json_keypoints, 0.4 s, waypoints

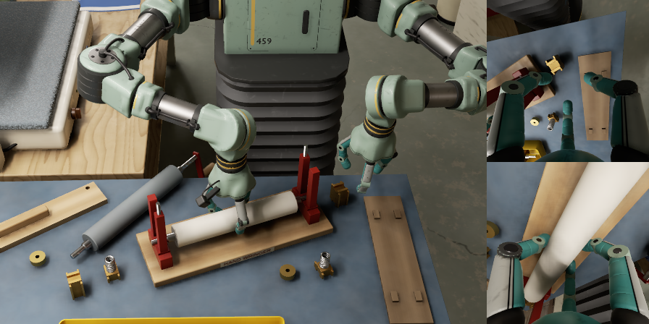R 494 -120 60, 0 1 -100, -94 -35 0, 47, tips 0 -39 147, 22 18 144, -21 18 145. L 431 155 120, -16 -6 -99, -36 93 0, 58, tips 0 37 147, 31 -19 146, -32 -18 146. Base. Camera 1491 -125 1148, -73 2 -68, 2 100 1
{"right": {"points": [494.2, -121.3, 180.3, 525.2, -108.1, 60.3, 462.5, -131.4, 60.2], "thumb": [0.0, -38.6, 147.2], "index": [21.6, 17.7, 144.4], "middle": [-21.2, 17.9, 144.6]}, "left": {"points": [449.8, 162.7, 237.7, 416.6, 191.4, 119.5, 444.4, 119.0, 119.5], "thumb": [0.0, 37.0, 146.8], "index": [31.5, -18.8, 146.2], "middle": [-31.6, -18.5, 146.5]}, "base": [0.0, 0.0, 0.000]}

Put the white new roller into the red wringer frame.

{"right": {"points": [494.5, -121.4, 180.2, 526.2, -107.9, 60.3, 462.1, -131.7, 60.2], "thumb": [0.0, -40.6, 147.1], "index": [23.2, 18.4, 144.5], "middle": [-23.1, 18.5, 144.9]}, "left": {"points": [449.7, 162.7, 237.8, 416.5, 191.5, 119.6, 444.3, 119.1, 119.6], "thumb": [0.0, 37.1, 146.8], "index": [31.5, -18.9, 146.1], "middle": [-31.5, -18.4, 146.4]}}
